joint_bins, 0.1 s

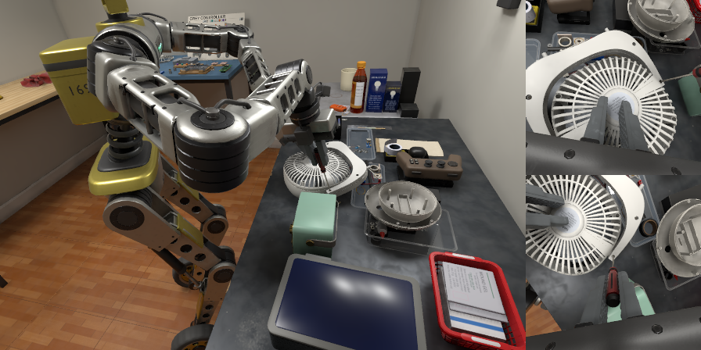R joints 69 65 -76 122 -114 81 7, 423 -256 900, 29 0 -96, 73 -64 22, 14. L joints 81 5 -109 93 37 -47 -111, 456 -140 844, 48 -48 -73, -70 -71 0, 16. Torso joints 395. Base. Camera 184 -796 1271, 15 81 -57, 97 -24 -8

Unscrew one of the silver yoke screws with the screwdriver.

130 128 125 128 128 127 82 1 128 128 128 128 128 128 128 38 128 128 128 128
